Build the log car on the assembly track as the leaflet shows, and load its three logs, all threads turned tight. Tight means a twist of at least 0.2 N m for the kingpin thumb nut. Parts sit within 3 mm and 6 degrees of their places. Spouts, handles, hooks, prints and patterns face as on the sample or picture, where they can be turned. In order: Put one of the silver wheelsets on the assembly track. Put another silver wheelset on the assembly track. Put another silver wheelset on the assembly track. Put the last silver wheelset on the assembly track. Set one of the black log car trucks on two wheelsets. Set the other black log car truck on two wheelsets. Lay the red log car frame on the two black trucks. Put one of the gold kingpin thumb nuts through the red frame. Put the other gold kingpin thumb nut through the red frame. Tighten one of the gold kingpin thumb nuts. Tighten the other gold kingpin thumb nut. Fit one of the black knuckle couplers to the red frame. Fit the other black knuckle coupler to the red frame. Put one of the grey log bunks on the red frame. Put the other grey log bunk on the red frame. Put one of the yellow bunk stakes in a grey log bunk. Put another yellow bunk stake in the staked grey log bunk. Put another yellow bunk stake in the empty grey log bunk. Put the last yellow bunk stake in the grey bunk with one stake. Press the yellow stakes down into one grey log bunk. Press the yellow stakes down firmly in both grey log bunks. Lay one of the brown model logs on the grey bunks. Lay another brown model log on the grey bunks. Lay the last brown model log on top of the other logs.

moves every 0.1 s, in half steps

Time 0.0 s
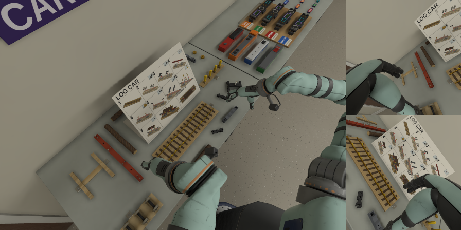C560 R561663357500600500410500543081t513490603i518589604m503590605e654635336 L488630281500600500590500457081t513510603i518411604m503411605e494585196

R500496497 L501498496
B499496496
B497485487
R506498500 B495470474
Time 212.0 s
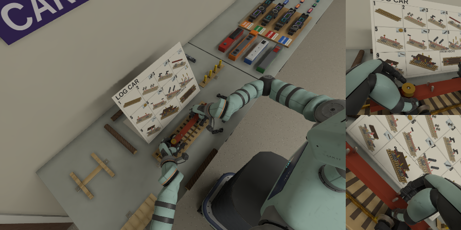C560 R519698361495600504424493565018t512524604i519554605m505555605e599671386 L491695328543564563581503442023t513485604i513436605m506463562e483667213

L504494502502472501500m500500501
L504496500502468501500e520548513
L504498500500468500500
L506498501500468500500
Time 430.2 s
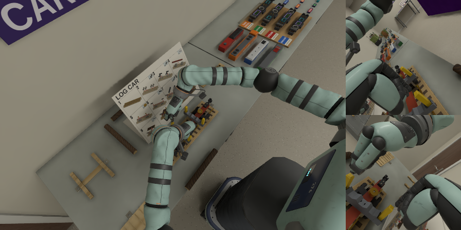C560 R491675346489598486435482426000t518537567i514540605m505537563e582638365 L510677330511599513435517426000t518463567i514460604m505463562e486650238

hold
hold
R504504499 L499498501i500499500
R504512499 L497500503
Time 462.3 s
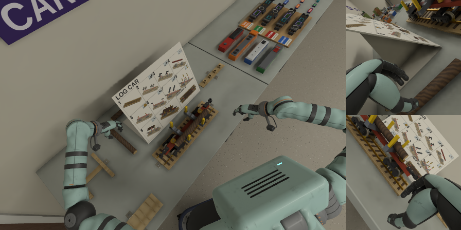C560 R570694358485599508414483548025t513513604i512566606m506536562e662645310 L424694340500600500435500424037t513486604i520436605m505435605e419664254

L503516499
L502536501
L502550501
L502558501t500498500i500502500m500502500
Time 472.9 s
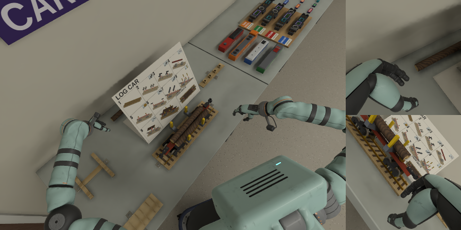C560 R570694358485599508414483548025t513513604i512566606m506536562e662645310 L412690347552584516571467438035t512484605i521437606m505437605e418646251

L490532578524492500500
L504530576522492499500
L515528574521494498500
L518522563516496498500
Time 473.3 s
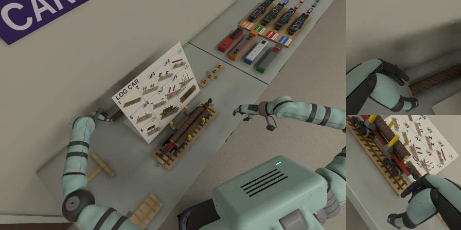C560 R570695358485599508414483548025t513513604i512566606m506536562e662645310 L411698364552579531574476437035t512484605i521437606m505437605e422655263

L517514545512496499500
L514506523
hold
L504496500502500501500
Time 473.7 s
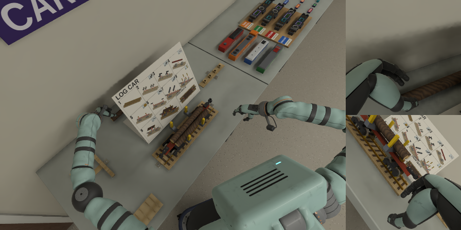C560 R570695358485599508414483548025t513513604i512566606m506536562e662645310 L413700371552578536575479437035t512484605i521437606m505437605e425657267

hold
hold
L511500509
L523502521e520500529
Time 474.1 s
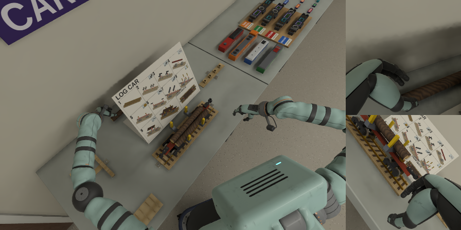C560 R570695358485599508414483548025t513513604i512566606m506536562e662645310 L414700372552577536575479437035t512484605i521437606m505437605e425658268

L532504532501500498500e527502538
L540506539503502499500
L538514538
L532518532
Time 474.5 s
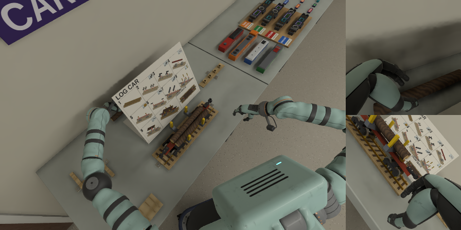C560 R570695358485599508414483548025t513513604i512566606m506536562e662645310 L422703381553577536574479436035t512484605i521437606m505437605e431659276

L526522525
L523524523t500499500i499501500m500502500
L519522517
L517516512
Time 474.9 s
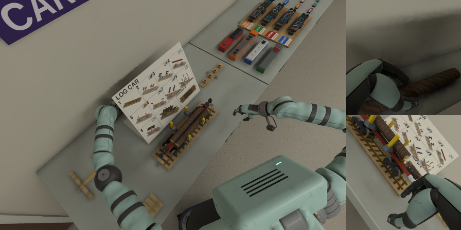C560 R570695358485599508414483548025t513513604i512566606m506536562e662645310 L427709386553577536574479436033t512484605i520438606m505438605e438663283

L508508506
hold
Lm500498501
Lt500497500i500503500m500500501
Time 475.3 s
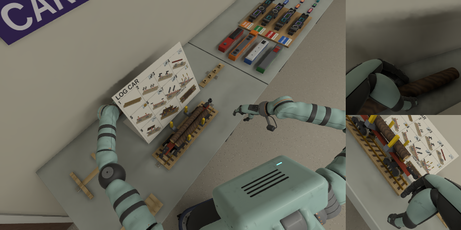C560 R570695358485599508414483548025t513513604i512566606m506536562e662645310 L427710388553577537574480436031t513483605i520438606m505440605e440664284

Lt500494500i500507500m500504501
L504500495
L504500495t500494499i500507499m500505500
Lt500497499i500503499m500501500
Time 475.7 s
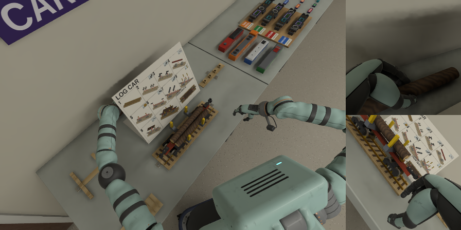C560 R570695358485599508414483548025t513513604i512566606m506536562e662645310 L428710388552577537574480436022t513479605i520445606m506444605e440663284

Lt501490497i500505498m499504498
Lt502483495i499508498m499506498
Lt502480494i499509497m499508497
Li499510497
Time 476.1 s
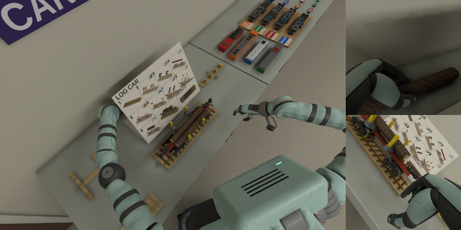C560 R570695358485599508414483548025t513513604i512566606m506536562e662645310 L428710388553577537574480436020t513477604i520445605m505444605e440664284

hold
hold
L493486486m500508497
L486474477
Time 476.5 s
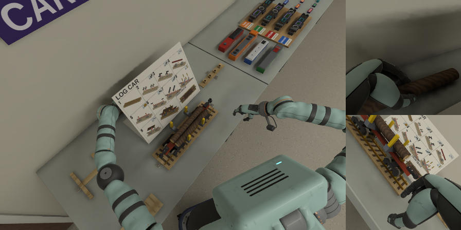C560 R570695358485599508414483548025t513513604i512566606m506536562e662645310 L427709387552577536574480436020t513477604i521445605m505444605e439663283

L480466467498500499500t501487496i498507498m500506498
L471468457499500497500
L464470443498500495500
L457474429495500496500t502485496i499508498
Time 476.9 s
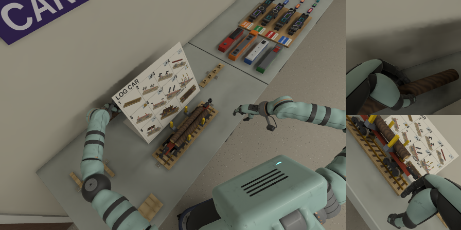C560 R570695358485599508414483548025t513513604i512566606m506536562e662645310 L420703376554576535574477437020t512478604i520445605m505444605e430659274

L451474422493502495500t502483495m500508497
L449474421494502493500t502481494i499510497e464480443
L451474422494500493500
L452472424496500494500
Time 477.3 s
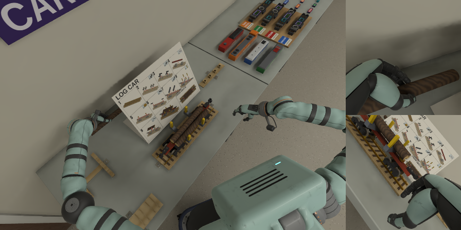C560 R570695358485599508414483548025t513513604i512566606m506536562e662645310 L409698360557575532573472438020t512477604i520445605m506444605e420655260

L452474424495502496500m499509497
L455478428495500496500
L465480445495500496500
L477486464
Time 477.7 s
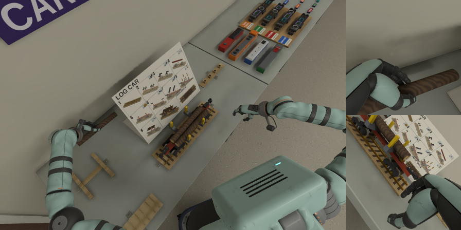C560 R570694358485599508414483548025t513513604i512566606m506536562e662645310 L400693346559575530572468438020t512477604i520445605m505444605e416652249

L489492480
hold
hold
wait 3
L503496497
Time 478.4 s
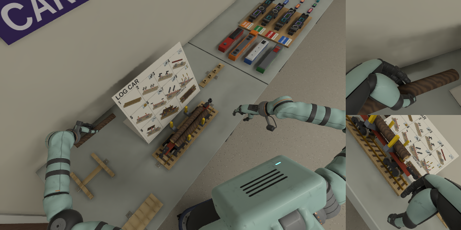C560 R570695358485599508414483548025t513513604i512566606m506536562e662645310 L399693345559575530572467438020t512477604i520445605m505444605e416651247

hold
L503496499
hold
hold
L510488482495500496500
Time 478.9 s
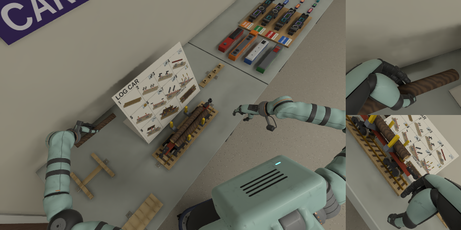C560 R570695358485599508414483548025t513513604i512566606m506536562e662645310 L400693345560575529571467438020t512477604i520445605m505444605e416651247

L520478465492500492500
L531466448489502491500
L542458435486502487500
L550454430483502484500
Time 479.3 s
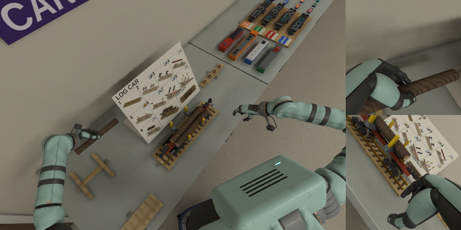C560 R570694358485599508414483547025t513513604i512566606m506536562e662645310 L407686333566572522568456442020t512477604i520445605m505444605e415646238

L556452428481502483500
L561450431482502481500
L566452433484502482500
L572454440484502482500
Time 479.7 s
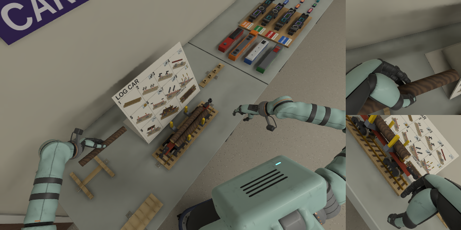C560 R570695358485599508414483548025t513513604i512566606m506536562e662645310 L422676318575565514561441448020t512477604i520445605m505444605e415638226

L578454447483502479500t503482494
L585458465485500480500
L592466486486500483500
L596474510490500487500
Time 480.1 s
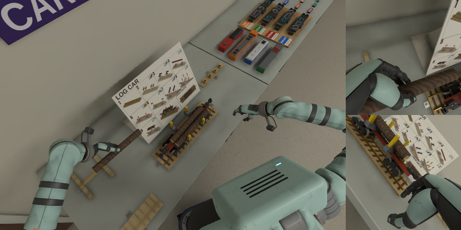C560 R570694358485599508414483548025t513513604i512566606m506536562e662645310 L438669312582557508554429454020t513477604i520445605m505444605e416635223

L596482531495498491500e499498548
L593490547499498493500
L590494555498498495500
L586496557498496495500
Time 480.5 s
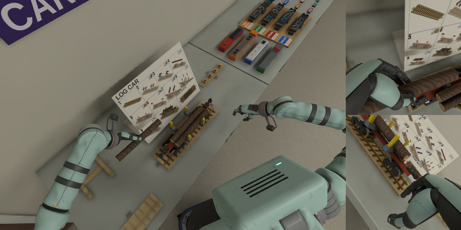C560 R570695358485599508414483548025t513513604i512566606m506536562e662645310 L461667323585553507551425458020t513477604i520445605m505444605e416635235

L584496559500496496500
L584496559500496496500
L584496559500496496500
L584496559500496496500
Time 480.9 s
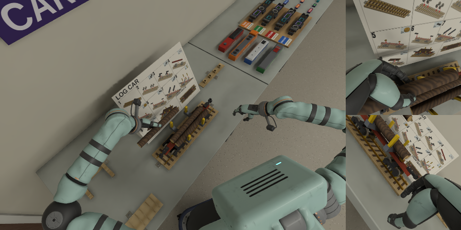C560 R570695358485599508414483548025t513513604i512566606m506536562e662645310 L479667337586550509549423460020t513477604i520445605m505444605e420637254

L584498559
L582498558502496496500
L578500556500496496500
L561516544500498496500
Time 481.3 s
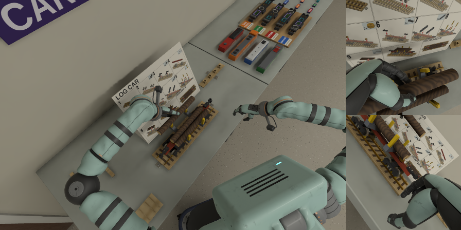C560 R570695358485599508414483548025t513513604i512566606m506536562e662645310 L497667350587548510548421462020t513477604i520445605m505444605e429637271

L544530530502498496500
L524536515
L507534503
L499520497t501485496i498509498m500508497
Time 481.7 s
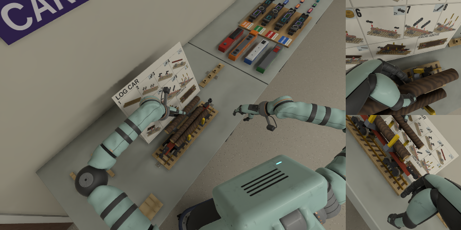C560 R570695358485599508414483548025t513513604i512566606m506536562e662645310 L502675353588547511547421462020t513477604i520445605m505444605e433641277

Lt501488497i498507498m500506497
hold
hold
Lm500506498
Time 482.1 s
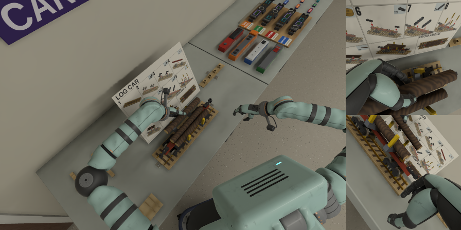C560 R571695358485599508414483548025t513513604i512566606m506536562e662645310 L502676353588547511547421462020t513478604i519445605m506444604e433642277

hold
L496496498
hold
hold
hold
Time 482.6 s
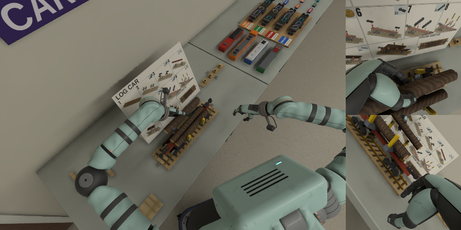C560 R570695358485599508414483548025t513513604i512566606m506536562e662645310 L501676353588547511547421462020t513478604i519445605m506444604e433642277

L500512496506498496500
L498526495510498493500
L498536495506498496500
L500540496
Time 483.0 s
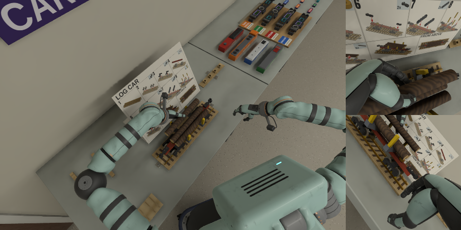C560 R570695358485599508414483548025t513513604i512566606m506536562e662645310 L501681353589544514546421459020t513478604i519445605m506444604e431646275

L499538497
L499530497
L499516497
hold
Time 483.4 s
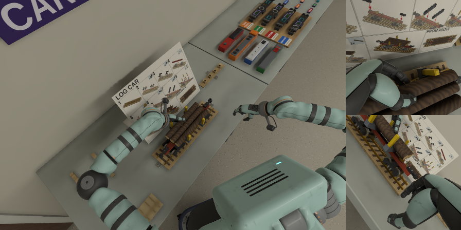C560 R570695358485599508414483548025t513513604i512566606m506536562e662645310 L501688353589544514546421459020t513478604i519445605m506444604e430650275

hold
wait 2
L501498498
L501500498500502500500
hold
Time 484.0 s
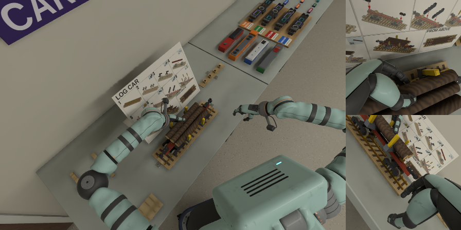C560 R570695358485599508414483548025t513513604i512566606m506536562e662645310 L501688353589544514546421459020t513478604i519445605m506444604e430650275

hold
hold
Lt500493498i500503499m500503499
Lt501500500i500501500m500501500
Lt500501500i500499500m500499500
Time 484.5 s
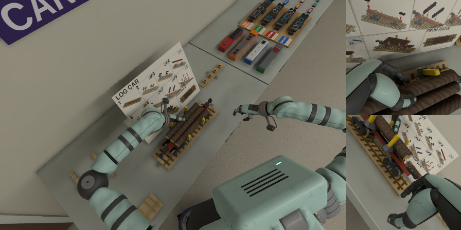C560 R570695358485599508414483548025t513513604i512566606m506536562e662645310 L501688353589544513546421459022t513479604i519445605m506444605e430650276

Lt500501500i500498500m500498500
Lt500502500i500498500m500497500
Lt500503500i500497500m500497500
Lt500504500i500496500m500497500
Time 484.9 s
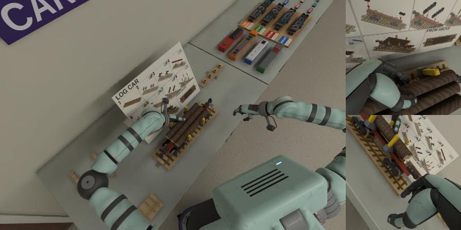C560 R570695358485599508414483548025t513513604i512566606m506536562e662645310 L501688353589544513546421459027t513481604i519442606m506441605e431650276

Li500496500
Lt500501500
hold
L494492504
